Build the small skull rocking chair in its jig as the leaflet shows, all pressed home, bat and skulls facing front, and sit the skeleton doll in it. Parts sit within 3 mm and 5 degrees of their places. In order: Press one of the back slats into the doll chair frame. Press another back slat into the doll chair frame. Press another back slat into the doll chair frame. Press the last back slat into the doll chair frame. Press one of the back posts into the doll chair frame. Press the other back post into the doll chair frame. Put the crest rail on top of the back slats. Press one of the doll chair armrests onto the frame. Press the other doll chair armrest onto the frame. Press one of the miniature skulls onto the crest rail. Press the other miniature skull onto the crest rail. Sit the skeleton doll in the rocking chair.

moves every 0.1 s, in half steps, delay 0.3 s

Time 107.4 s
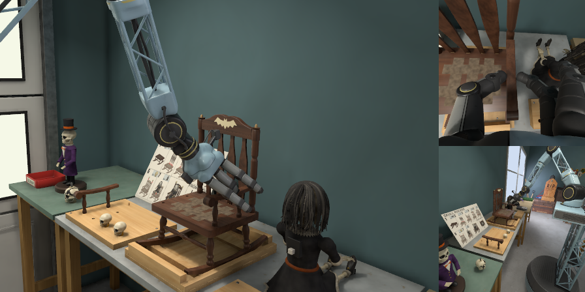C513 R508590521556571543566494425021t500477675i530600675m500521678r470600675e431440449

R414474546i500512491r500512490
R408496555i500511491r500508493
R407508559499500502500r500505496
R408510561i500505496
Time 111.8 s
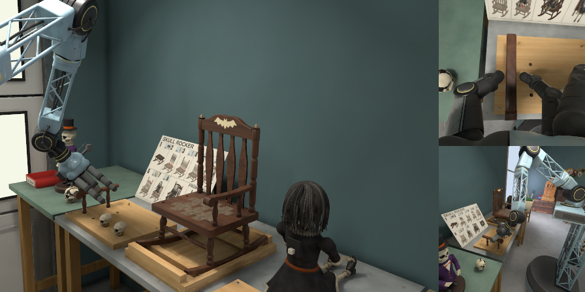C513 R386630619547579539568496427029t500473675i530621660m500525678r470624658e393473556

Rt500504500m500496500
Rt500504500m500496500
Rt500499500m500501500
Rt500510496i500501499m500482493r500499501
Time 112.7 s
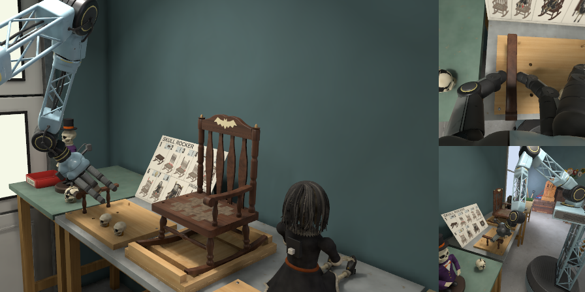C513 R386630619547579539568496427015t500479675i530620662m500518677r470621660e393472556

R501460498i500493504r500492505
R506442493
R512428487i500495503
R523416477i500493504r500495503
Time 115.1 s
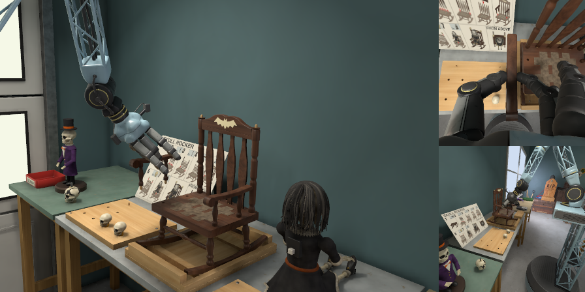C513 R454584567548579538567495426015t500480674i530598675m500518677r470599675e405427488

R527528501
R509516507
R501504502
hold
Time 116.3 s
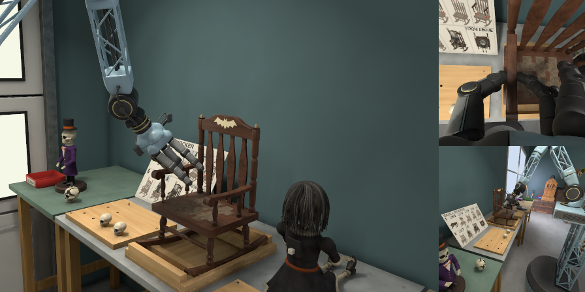C513 R468591563548579538568494427015t500480674i530598675m500518677r470599675e417433487

R501508498e511506499
R500508500
hold
hold
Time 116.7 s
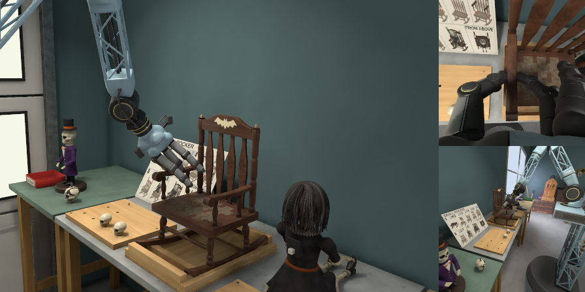C513 R468593563548579538568494427015t500480674i530598675m500518677r470599675e419435487

hold
R500508500
R500516500
R502518501
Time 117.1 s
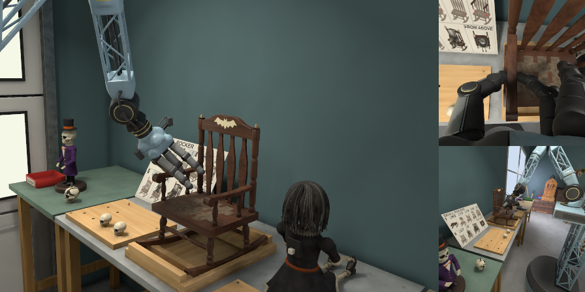C513 R468594563548579538568494427015t500480674i530598675m500518677r470599675e420436487

R502514501
R501520502
R503524503
R503524503
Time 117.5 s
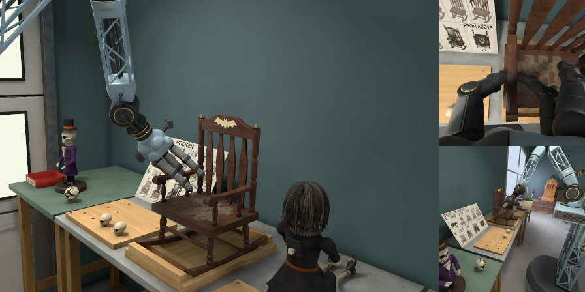C513 R468596563548579538568494427015t500480674i530598675m500518677r470599675e423438487

hold
hold
hold
hold
R504524501
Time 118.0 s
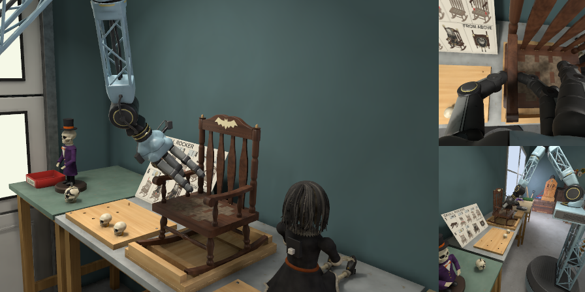C513 R468596564549578538568493427014t500481673i530598675m500518676r470599675e423438488

R504526501
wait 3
R500516500
R499504498
R499500498
R498496499
hold
hold
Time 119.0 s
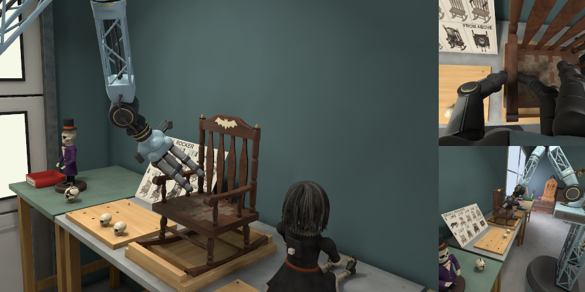C513 R468596563548579538568494427015t500480674i530598675m500518676r470599675e422437487

hold
R500500500t500515494m500475489
R498504499t500501500m500499500
Rt500499500m500500501
R498502499m500500499
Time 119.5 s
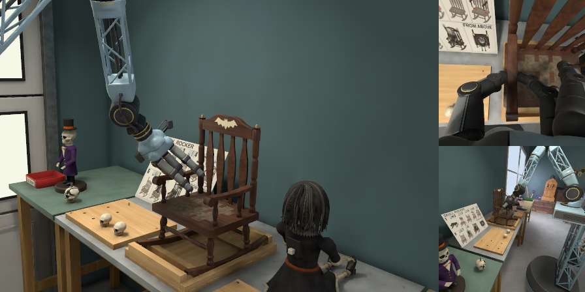C513 R468596563548579538568494427015t500480674i530598675m500518676r470599675e422437487

R499490498t500499499m500499499
R495474495t500499500m500500499
R487448488t500495500i500502499m500504500r500502499
R477432487t500489501i500514492m500510500r500513492
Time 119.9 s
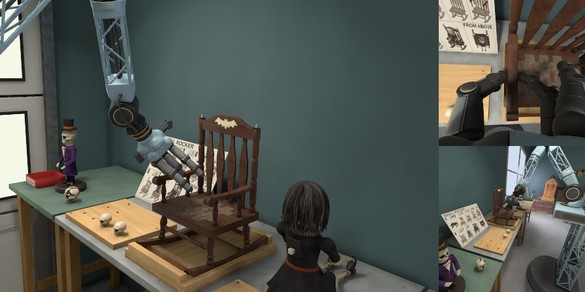C513 R468595563548579538568494427020t500478674i530598675m500521677r470599675e421437487

R450438494t500486501i500516490m500513501r500519488
R419458506t500485501i500515490m500513501r500519487
R401484518t500488501i500512491m500511501r500513490
R396506523i500511491r500508493
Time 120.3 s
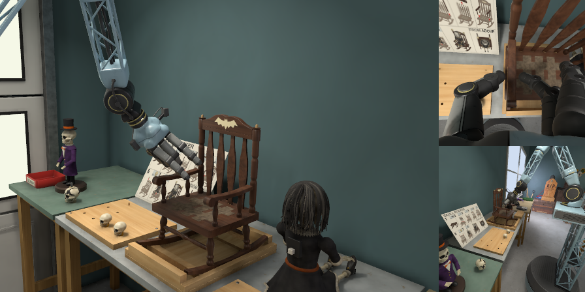C513 R462583561548579538568494427036t500470675i530609669m500529677r470610669e407427483

R398528523500502500500
R405544521502504499500i500505496
R423558514505506495500r500502499
R444566507508508492500t500499500i500501499
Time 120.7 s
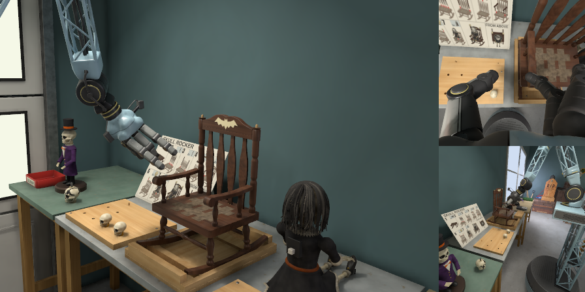C513 R440583565549579538567494426058t500459676i530622659m500540678r470623658e399424490

R458574503508508492500e557574591
R469578500508510492500e538580608
R479582494509512490500i500503497r500501499e516586621
R485584494509512490500e497592628
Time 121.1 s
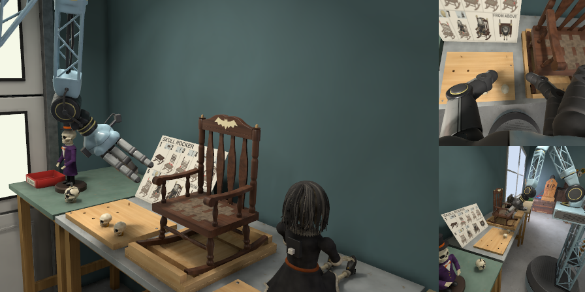C513 R427597568555574539563494422059t500458676i530623659m500540678r470624658e409436506

R488586492509512490500e480600631
R488586492510512488500e472606629
R490584493507510490500e485612606
R493580496507510491500e502612582
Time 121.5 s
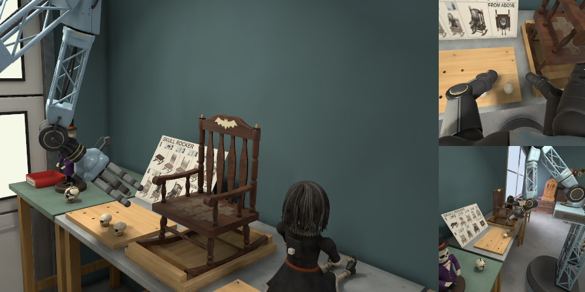C513 R423615566563568539556496417059t500458676i530622659m500540678r470623658e410456533

R497568495
R496552499
R499528498
hold
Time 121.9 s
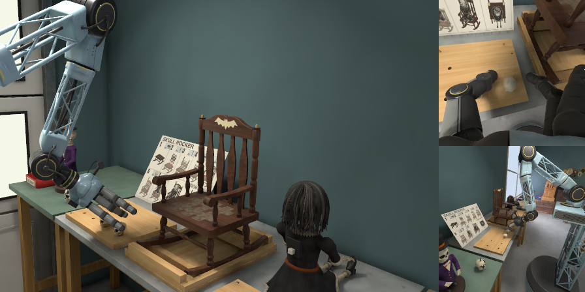C513 R422631565569562538550497414059t500458676i530622659m500540678r470623658e409479551

hold
hold
R500500500
hold
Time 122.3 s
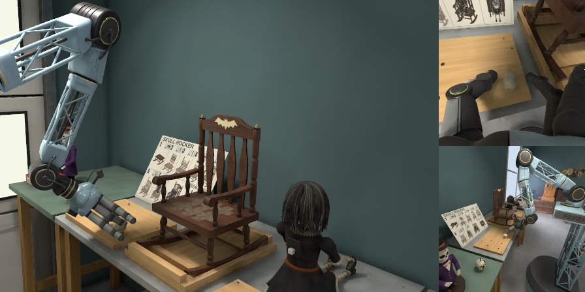C513 R421635565569562538550497414059t500458676i530622659m500540678r470623658e410483553

hold
R500514500t500503500i500503498m500497500
R501528502t500505500m500495500
R501534502m500495500
R500530500t500505500m500495500
R500516500t500505500m500495500
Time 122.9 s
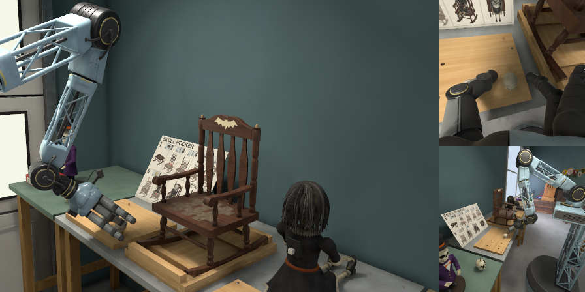C513 R421637565569562538550497414057t500459676i530623658m500539678r470623658e410486554

Rt500505500m500495500
Rt500505500m500495500
Rt500505500m500495500
Rt500505500m500495500
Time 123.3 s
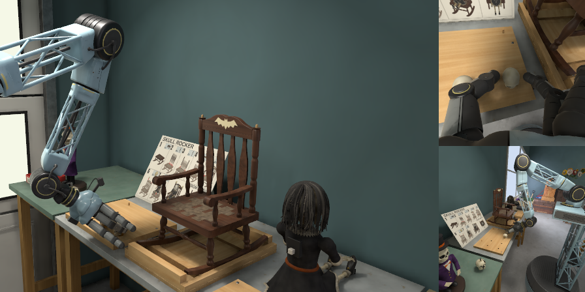C513 R422642566569562537550496414045t500464676i530624657m500533678r470623658e411491556

Rt500505500m500495500
Rt500505500m500495500
Rt500505498i500499501m500491497r500501499
Rt500517494i500494505m500472489r500498502
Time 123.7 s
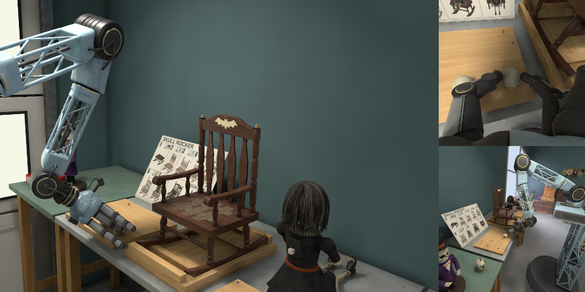C513 R422642566569562538550496414034t500469676i530625657m500527678r470623658e411491556

Rt500529487i500493506m500456477r500494505
Rt500532485i500492506m500453473r500491507
Rt500533485i500492506m500452473r500491507
R500498500i500492506r500494504
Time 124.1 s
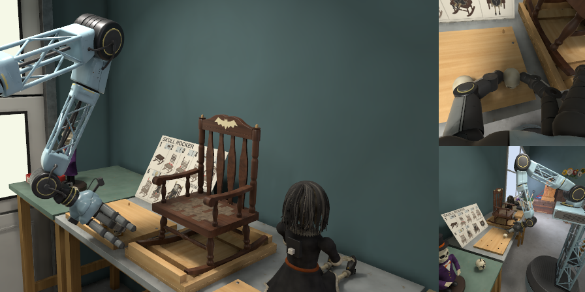C513 R422642565569562538550496414029t500472675i530620661m500524678r470621661e411491556

R501480498t500532486i500492505r500497502
R501458498i500492505
R499434498i500492505
R500420500i500492505r500502498
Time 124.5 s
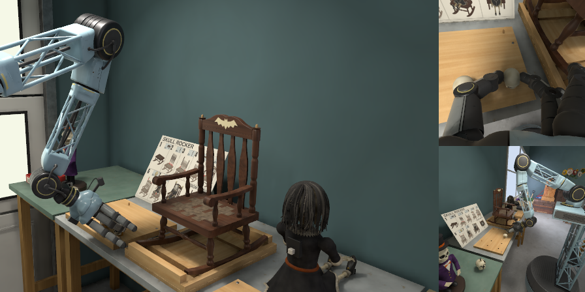C513 R422640566569562538550496414028t500473675i530611668m500524678r470607671e411489555

R500410500i500492505e491404443
R500406500i500492504e487400436
R502410499496500505500e494394417
R502418501492500512500e512394391
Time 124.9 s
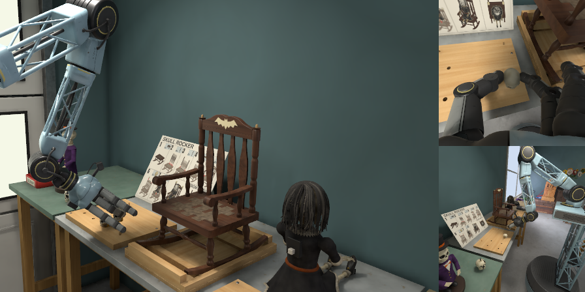C513 R421624565569562538550497414028t500473675i530601673m500524678r470603673e409471546

R504422499491500516500e518402376
R509424498494500515500e511410374
R511424497494500515500e499420377
R518422495495500511500e481422384
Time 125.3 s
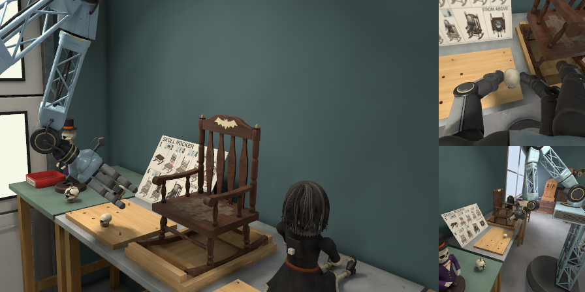C513 R422606565564568534550496414028t500473675i530596676m500524678r470602674e409449525

R528420489496498505500e456424398
R535420485
R552420479500500500500
R568424471501500496500
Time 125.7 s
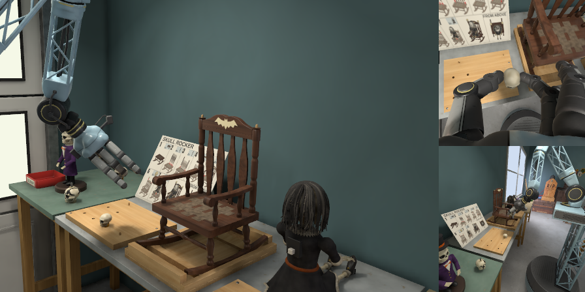C513 R425589564559574532550497414028t500473675i530596676m500524678r470602674e405431501

R581434465504500493500e444460434
R586444462505500489500
R588450460506500485500
R593454458508500486500
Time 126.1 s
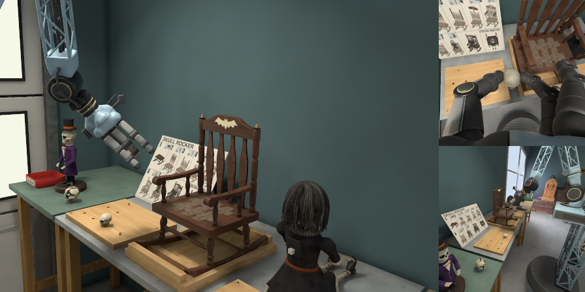C513 R439573558561572533551497414028t500473675i530596676m500524678r470602674e390419483

R593456458508500486500
R592456460506500487500
R592456460
R593454458
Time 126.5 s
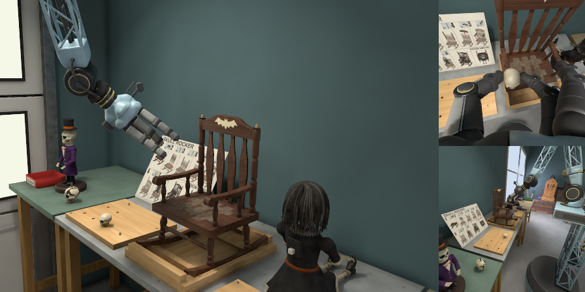C513 R459562549567564537551496414028t500473675i530596676m500524678r470602674e387416474

R593452458
R592454460499502498500
R592454460
R592454460
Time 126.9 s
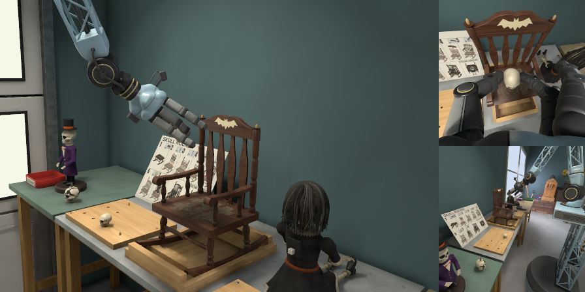C513 R479553540569562537551496414028t500473675i530596676m500524678r470602674e385415466

R592454460500500500500
R591456465
R585466485
R577480507
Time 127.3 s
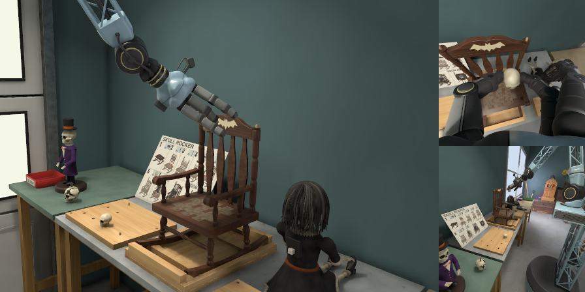C513 R499543531570562537550495414028t500473675i530596676m500524678r470602674e386415461

R558494523
R536500527
R514500516
hold
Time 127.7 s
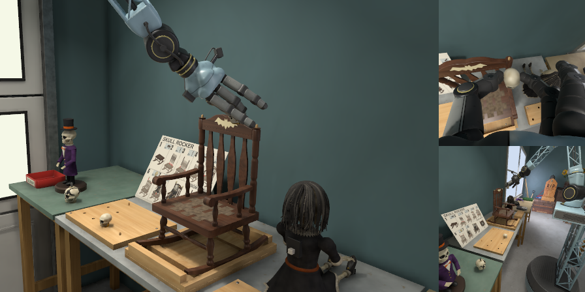C513 R516538531569562537550495414028t500473675i530596676m500524678r470602674e394418460

hold
hold
hold
R514500510
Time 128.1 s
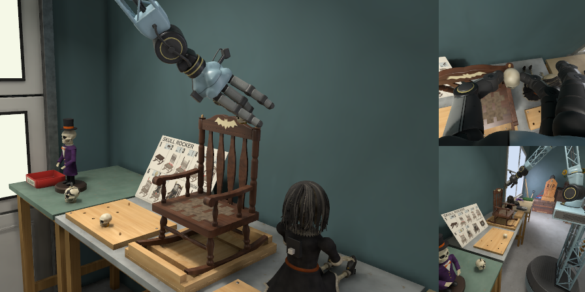C513 R518538533570562537550494414028t500473675i530596676m500524678r470602674e396418462

R528500518
R538502527
R540502528
R535500524
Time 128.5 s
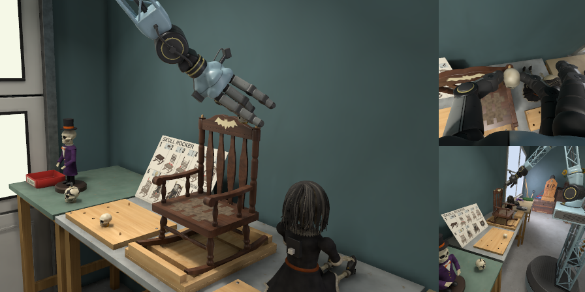C513 R521538535570562537550495414028t500473675i530596676m500524678r470602674e398419464

R526500518
R512504510
R503508503
R500508500
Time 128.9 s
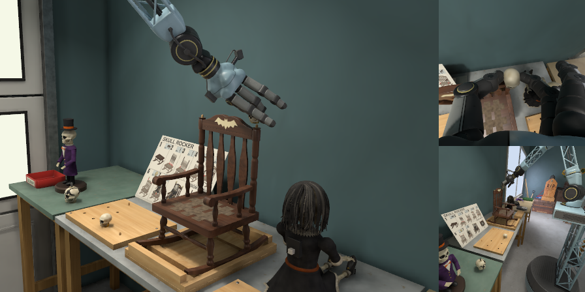C513 R528539540569562537550495414028t500473675i530596676m500524678r470602674e403422469

R501508498
R500508500
R500508500
R500506500
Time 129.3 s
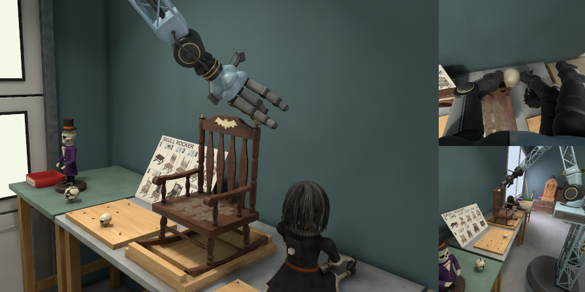C513 R529540541570562536550494414028t500473675i530596676m500524678r470602674e405423469

hold
hold
hold
R502508501
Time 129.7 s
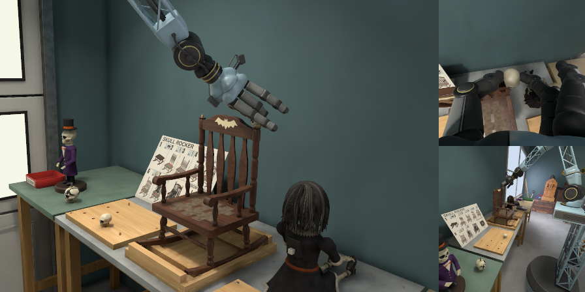C513 R529542541570562536550494414028t500473675i530596676m500524678r470602674e406423469

R504518501
R504524501
R506530502
R506532502
R504530501
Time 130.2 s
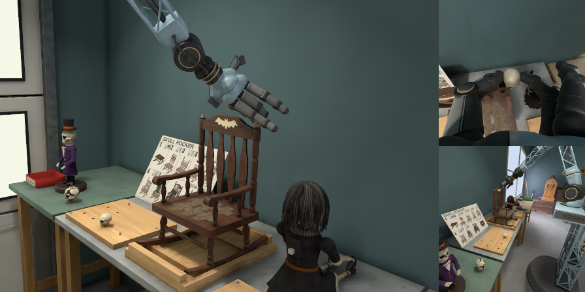C513 R529542541570561537550494414028t500473675i530596676m500524677r470602674e407424469

hold
hold
hold
R502520499t500517495i500499500m500473490r500503498
R501512498t500501500i500499500m500499500r500501500
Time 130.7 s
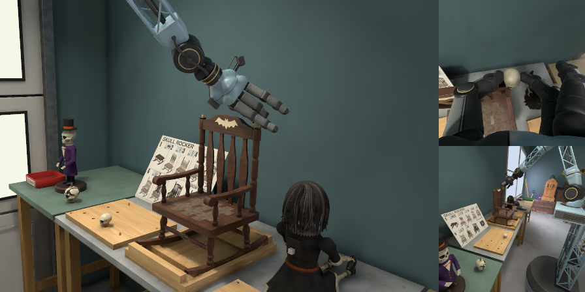C513 R529543541571560537550494414028t500473675i530596676m500524677r470602674e408424468

R501506498t500499500i500501500m500500501
R500502500i500501500m500499500
R500500500t500499500m500499500
Ri500501499m500500499
R500500500t500495500i500506497m500506499r500505497
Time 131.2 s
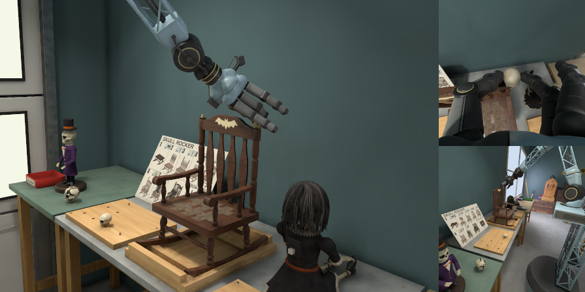C513 R529542541570561537550494414032t500471675i530596676m500527678r470602674e407424469

Rt500490500i500517491m500511499r500513491
Rt500485500i500517490m500513500r500511493
Rt500489501i500515490r500514490
Rt500495501r500511491
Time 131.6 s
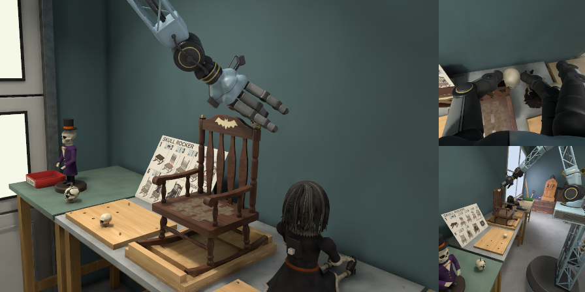C513 R529542541570562536550494414038t500468675i530600674m500529678r470605672e406424469

R497494497i500508494r500509492
R488478492r500505496
R474460489r500505496
R454446487i500505496r500505496
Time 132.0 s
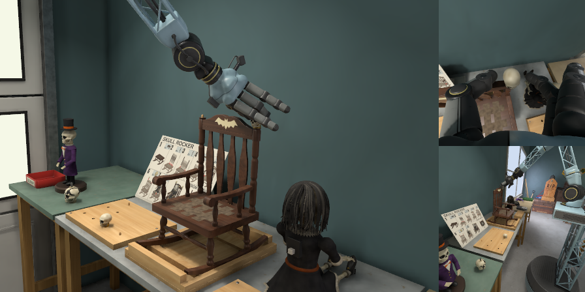C513 R529542541570562536550494414060t500457676i530614666m500540678r470619662e406423469

R434452492i500505496
R412478504i500505495
R401506514
R397520519i500504497
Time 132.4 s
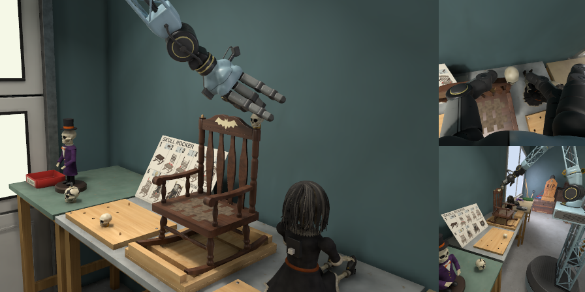C513 R522533538570561537550494414060t500457676i530620661m500540678r470623658e393417466

R398522517i500503497
R398522517i500504496
R396526521i500502498
R400530524
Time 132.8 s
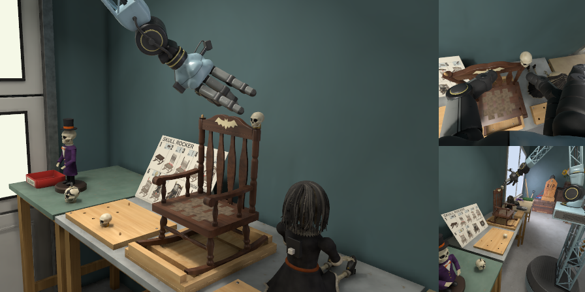C513 R500534541570561537550494414060t500457676i530622659m500541678r470624657e379413468

R402534524
R405538527
R408544530
R412552531
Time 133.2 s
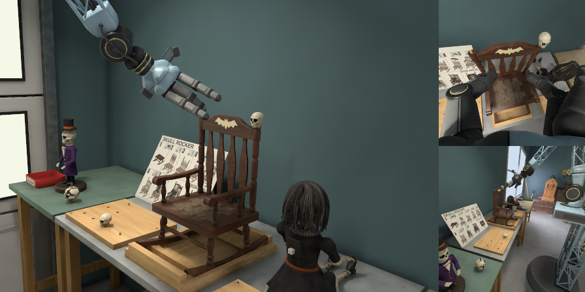C513 R478540546570561536550494414060t500457676i530625657m500541678r470625657e370412469

R416556534
R421560538
R424564541499500502500
R428568542498500506500
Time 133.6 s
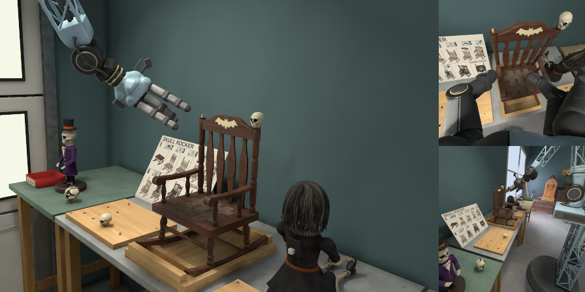C513 R458550552570561536550494413060t500457676i530625657m500541678r470625657e372413474

R428566540498500508500
R428566540
R428566540502498501500
R428566542505498497500
